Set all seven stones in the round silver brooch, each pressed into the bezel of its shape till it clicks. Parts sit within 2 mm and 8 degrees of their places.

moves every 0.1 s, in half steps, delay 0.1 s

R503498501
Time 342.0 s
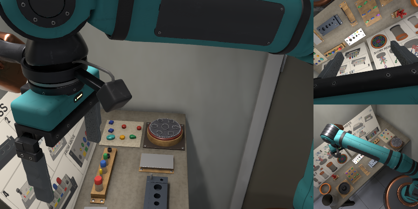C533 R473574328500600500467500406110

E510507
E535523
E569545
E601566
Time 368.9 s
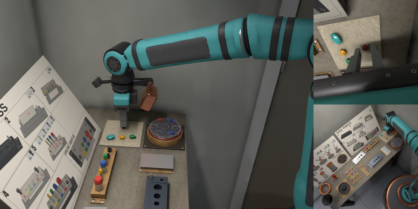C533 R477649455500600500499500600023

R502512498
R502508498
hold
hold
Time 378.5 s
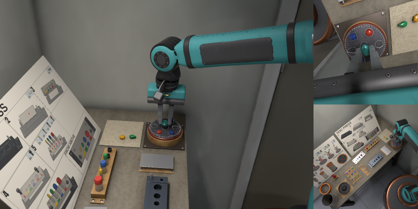C533 R511640446500600499400500507018

R502498498
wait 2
R502504498
R502510498500498500500
R502516498
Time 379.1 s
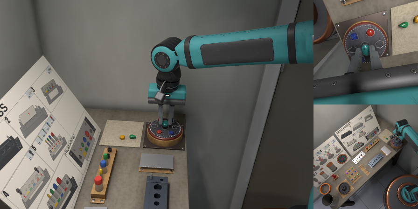C533 R511641445500600500400500506018

R502516498
R502514498
R502514498
R502518500
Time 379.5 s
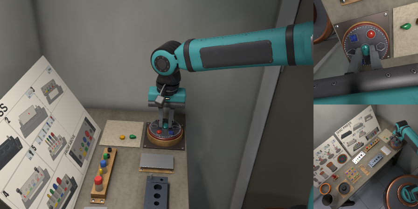C533 R511643445500600500400500505018

R502522500
R502520500
hold
R502508500
R502500500
R502498500
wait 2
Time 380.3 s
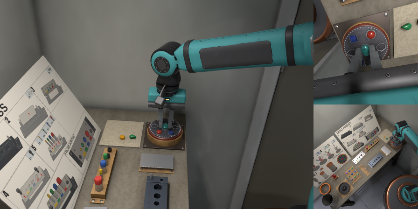C533 R511643445500600500400500505018

R502498500500500500510
R502498500500500500508
hold
hold
R500496498
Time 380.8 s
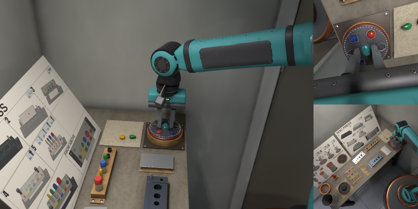C533 R511643445500600500400500505026

R498486498
R490476497500498500500
R476468495500490500500
R458468492500478500500
R436474490500462500500
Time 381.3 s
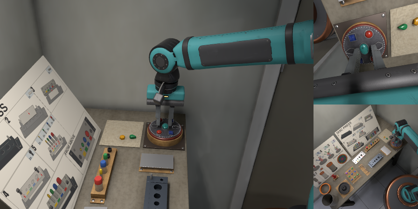C533 R509639445500600500400500502026

R420482488500450502500
R413492485500442502500
R411504485500438502500
R413518485500438500500
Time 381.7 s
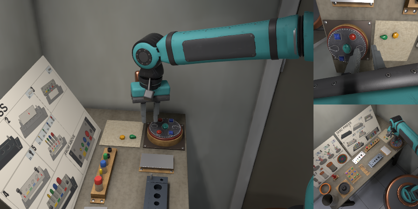C533 R495637443500600500404500472026

R418530486500440500500
R431538488500442500500
R448542491499446502500
R467538494499454502500
